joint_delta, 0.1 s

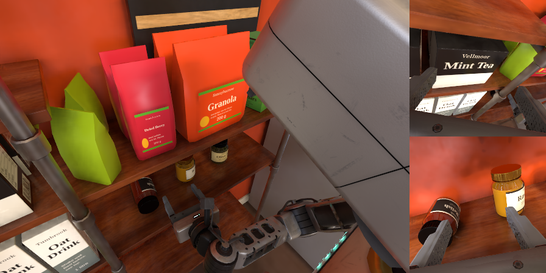R joints 29 -1 -77 104 -51 -95 -109, 432 58 78, 98 -10 -18, -10 -100 0, 76. L joints -3 71 63 109 -73 90 0, 359 427 378, 79 -43 -44, -40 -90 17, 110. Torso joints 312. Camera 122 203 566, 63 -46 -63, -57 -82 2

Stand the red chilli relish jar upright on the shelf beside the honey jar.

R494406497400515485514497
